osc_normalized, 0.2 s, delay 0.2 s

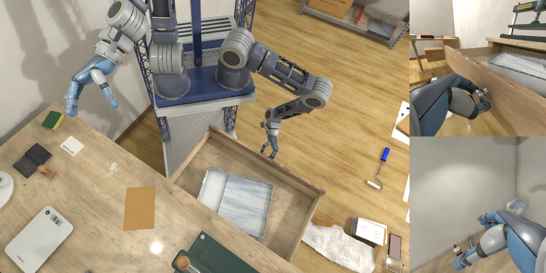R 574 -311 775, 88 1 -47, -2 -100 -5, 81, tips 13 -10 103, 18 89 104, 3 90 105, -11 90 102. L 452 269 35, 38 -69 -61, -88 -48 -1, 20, tips 14 -24 104, 14 -55 104, 3 -57 106, -10 -50 102. Camera 952 -121 1240, -48 8 -87, 18 98 -1

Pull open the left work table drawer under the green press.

[0.000, 0.000, 0.000, 0.000, 0.000, 0.000, -1.00, 0.000, 0.000, 0.000, 0.000, 0.000, 0.000, 0.000, 0.000, 0.000, 0.000, 0.000, 0.000, -0.044, 0.044, -0.001, 0.000, 0.000, 0.000, 0.88, 0.000, 0.000, 0.000, 0.000, 0.000, 0.000, 0.000, 0.000, 0.000, 0.000, 0.000, 0.000]
